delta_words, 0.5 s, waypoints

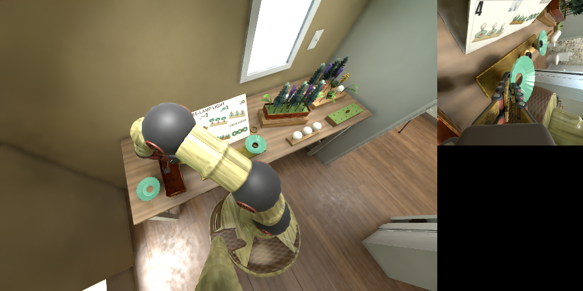R -115 762 307, 76 64 4, 64 -77 2, 3. Base. Camera 896, 0 88 48, 100 0 0

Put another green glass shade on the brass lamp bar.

R down 37 near 1 tipaway 1 tipright 1 close 3 B500500500
